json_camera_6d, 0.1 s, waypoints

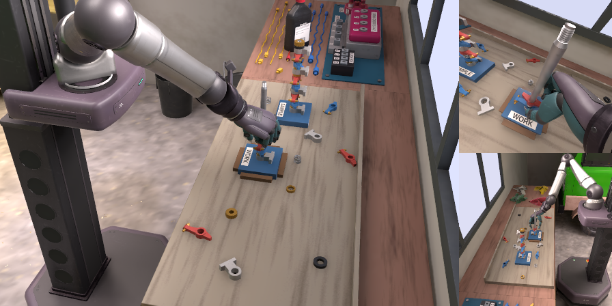R 84 -40 1321, 7 53 85, 99 10 -14, 29, tips 15 17 124, 15 77 125, 7 44 73, -10 39 65, -21 39 59. Base. Camera 864, 0 -81 -59
{"arm": {"position": [0.084, -0.040, 1.321], "rotation": [0.157, -0.845, 0.512, 0.985, 0.098, -0.140], "gripper": 0.029, "thumb": [0.015, 0.017, 0.124], "index": [0.015, 0.077, 0.125], "middle": [0.007, 0.044, 0.073], "ring": [-0.010, 0.039, 0.065], "little": [-0.021, 0.039, 0.059]}, "base": [0.000, 0.000, 0.000]}

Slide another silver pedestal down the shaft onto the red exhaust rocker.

{"arm": {"position": [0.083, -0.055, 1.288], "rotation": [0.004, -0.852, 0.523, 1.000, 0.000, -0.006], "gripper": 0.037, "thumb": [0.015, 0.011, 0.124], "index": [0.015, 0.083, 0.125], "middle": [0.007, 0.044, 0.073], "ring": [-0.010, 0.039, 0.066], "little": [-0.021, 0.039, 0.059]}, "base": [0.000, 0.000, 0.000]}
